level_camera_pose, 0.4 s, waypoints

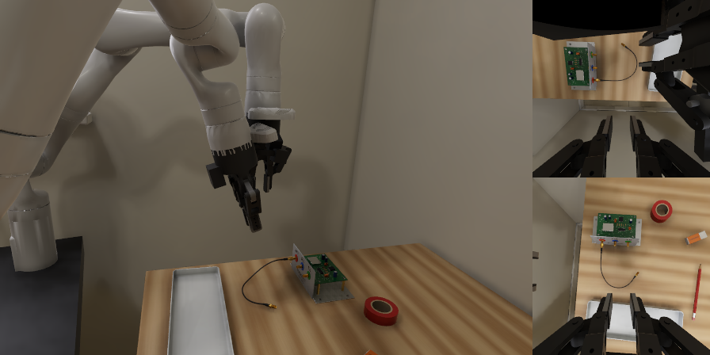R -16 246 584, 27 96 10, 34 0 -94, 24. L -4 207 687, 0 100 0, -95 0 -30, 25. Camera 425, 1 28 96, 100 -5 0
R496562396527596510534500406024 L499552422500600500405500470025

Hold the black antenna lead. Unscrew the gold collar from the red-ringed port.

R493568405536592512532500405024 L510562420500600500426500433025
